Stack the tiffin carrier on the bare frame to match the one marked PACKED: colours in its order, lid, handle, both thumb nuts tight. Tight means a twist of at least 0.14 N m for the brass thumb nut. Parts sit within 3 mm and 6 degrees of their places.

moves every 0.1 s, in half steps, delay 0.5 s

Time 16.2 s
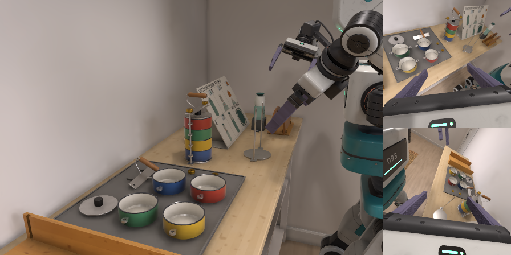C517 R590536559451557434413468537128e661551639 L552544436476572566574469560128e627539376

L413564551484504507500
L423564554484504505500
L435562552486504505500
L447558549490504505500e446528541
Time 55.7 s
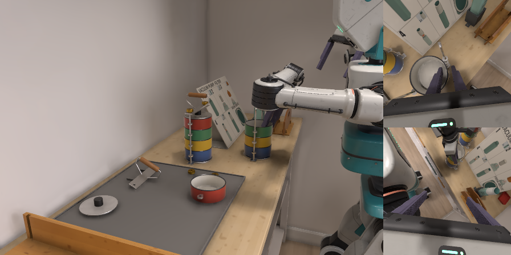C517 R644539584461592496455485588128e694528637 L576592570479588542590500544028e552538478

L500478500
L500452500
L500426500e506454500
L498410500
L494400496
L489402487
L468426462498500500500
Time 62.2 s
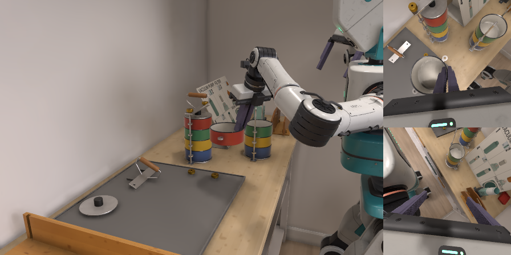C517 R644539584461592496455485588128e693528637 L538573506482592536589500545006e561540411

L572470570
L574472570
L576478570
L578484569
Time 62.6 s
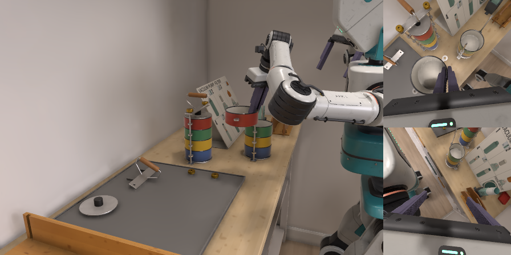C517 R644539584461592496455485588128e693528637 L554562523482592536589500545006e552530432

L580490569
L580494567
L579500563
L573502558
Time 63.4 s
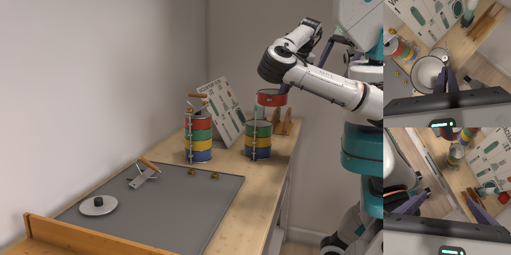C517 R644539584461592496455485588128e693528637 L588555554482591536589500545006e556514472

L500498500
hold
L496500502
L480502507
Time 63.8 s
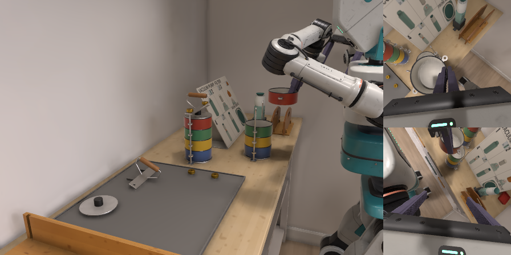C517 R644539584461592496455485588128e693528637 L597556561482591537589499545006e560512481

L463504514
L451504521
L444506525
L440506525
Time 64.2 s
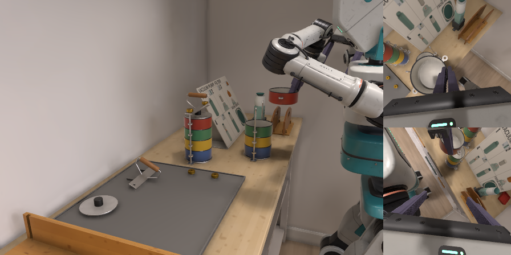C517 R644539584461592496455485588128e693528637 L597556561482591537590500544006e561512482

L443508523502500502500
L455516517
L471526512
L486528507
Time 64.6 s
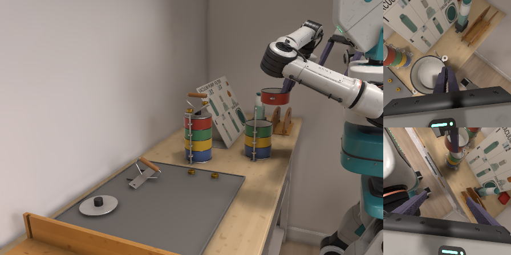C517 R644539584461592496455485588128e693528637 L589557565482591537590500544006e559514481

L496526502
L500522498
L502520498
L502522500
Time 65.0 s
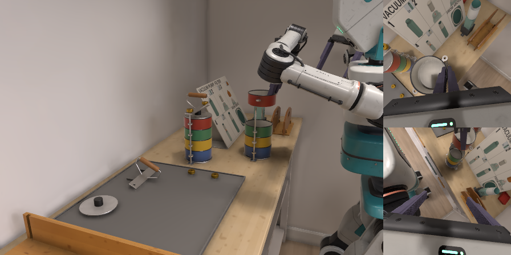C517 R644539584461592496455485588128e693528637 L577561569482591537590500544006e557519479

L500524500
L500536500
L500546500
L500542500e494516498
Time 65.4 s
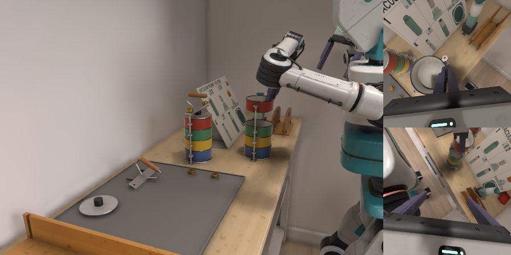C517 R644539584461592496455485588128e693528637 L577567570482591538590500544006e556522479

L500532498e496510498
L500522498e498508500
L500516500e500506502
L500508500
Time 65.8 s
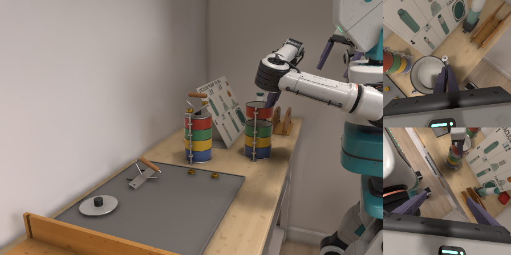C517 R644539584461592496455485588128e693528637 L577573570482591537590500544006e555524479

hold
hold
L500504500500500500522
hold
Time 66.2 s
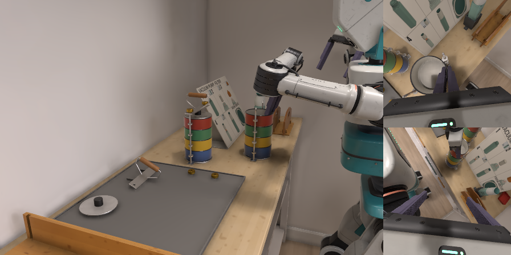C517 R644539584461592496455485588128e694528637 L577580570482591537590500544006e554528479

hold
hold
hold
hold
hold
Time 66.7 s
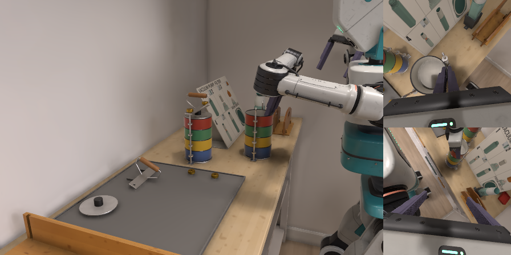C517 R644539584461592496455485588128e693528637 L577580570482591537590500544006e554528479

hold
L500482500
L500460500
L500438500
L500424500
L500420500
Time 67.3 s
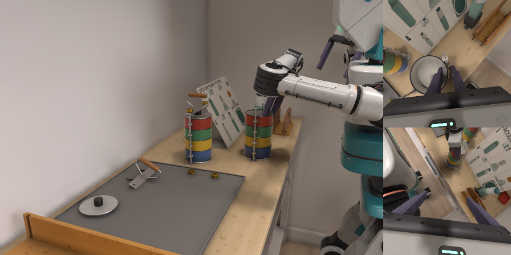C517 R644539584461592496455485588128e693528637 L577581570481591537590500544028e554528479

L500424500
L500442500
L500462502
L500482502
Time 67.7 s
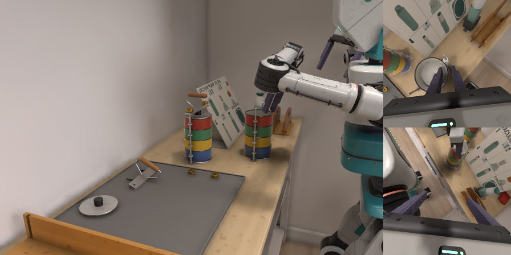C517 R644539584461592496455485588128e693528637 L577571570481591537590500544028e555522479

L500496500
hold
hold
L500500500 B501500499
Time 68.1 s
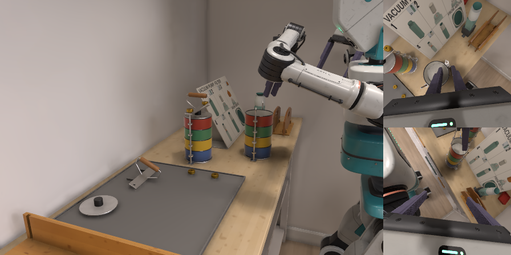C517 R644539584461592496455485588128e693528637 L577556570482591537590500544028e558516480

B506500489
B516500472
B525499457
R498502504 L498502506 B528499453
B523499461
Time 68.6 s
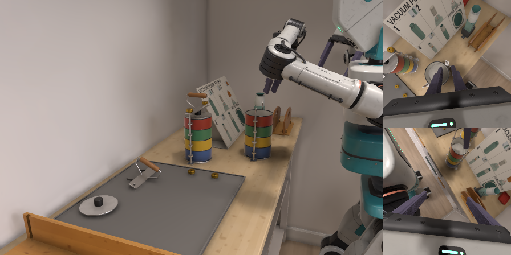C517 R644539584461592496455485588128e693528637 L577555570482591537590500544028e558515480

B513499478
L502498496
L500498496
hold
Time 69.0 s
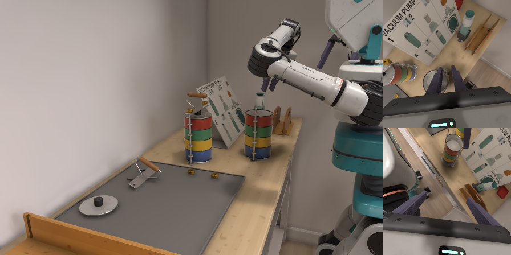C517 R645539590461592500465485593128e700528637 L576555584486591539594500534028e548515496

R498500500
hold
hold
L496500498
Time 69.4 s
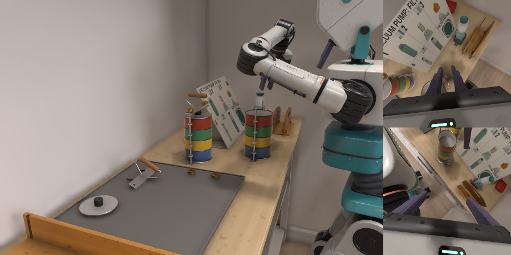C517 R646539592461592502469485594128e703528637 L577555589487591539596500530028e545515503

L481496489500496500500
L461492476500490502500
L440486462502484502500
L423482451502482502500
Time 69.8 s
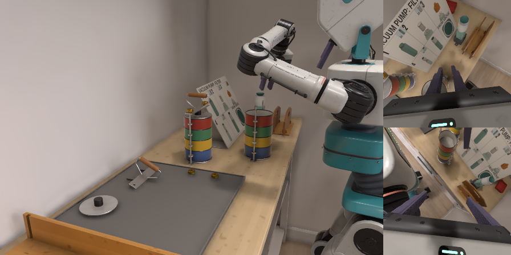C517 R646539592461592502469485594128e702528637 L577555588487591540595500530028e545515502

L413482445502480502500
L413484443502478502500
L413486443502478504500
L413486441502478504500
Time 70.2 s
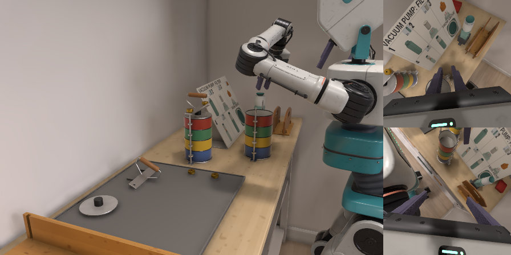C517 R646539592461592502469485594128e702528637 L569553583484591539593501537028e542515496

L411490439500476502500
L411492439500476502500
L411496439502478504500
L413498439502478504500
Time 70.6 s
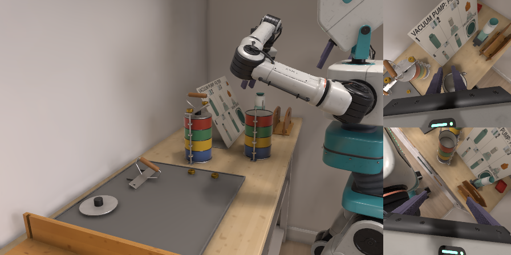C517 R645539592461592502469485594128e702528637 L549549571476589538586502551028e537516481

L415500437502478504500
L416502435500478504500
L416506435500478502500
L416508435502476502500
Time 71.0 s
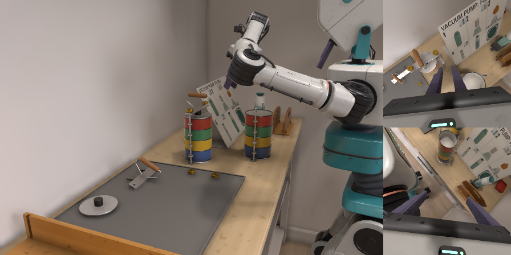C517 R645539592461592502469485594128e702528637 L532547559469589534577502564028e535518471

L418508433502476504500
L420510433502478504500e507510454
L420512433502478504500
L418514433502478504500
